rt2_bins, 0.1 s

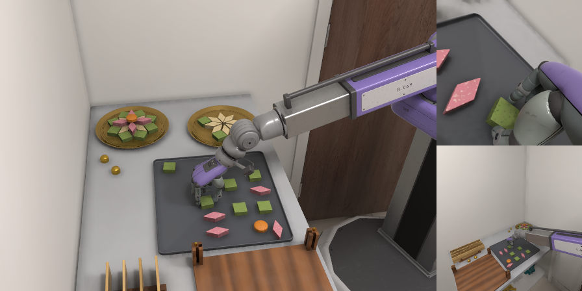R 775 -145 842, 0 1 -100, 97 -23 0, 16, tips 15 23 122, 15 72 123, 6 37 86, -9 31 78, -19 32 70. Camera 1209 662 1753, -40 -68 -61, -87 49 2

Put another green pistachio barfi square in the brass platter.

0 129 128 129 128 128 128 254 128 129 128 128 127 128 128 128 128 128 128 128 128 128 127
